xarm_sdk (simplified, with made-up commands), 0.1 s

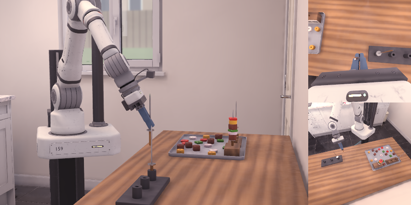R 564 243 180, 15 47 -87, 94 -33 -1, 3. Base. Camera 1973 -103 432, -96 25 -12, 25 97 0
arm.set_servo_cartesian([563.6, 242.9, 179.6, -179.2, -29.7, 70.1])
arm.set_gripper_position(21)
base.move(0.0, 0.0, 0.0)

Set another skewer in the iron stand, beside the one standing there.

arm.set_servo_cartesian([608.6, 205.8, 173.4, -179.8, -29.7, 67.9])
arm.set_gripper_position(1)
base.move(0.3, 0.0, 0.0)
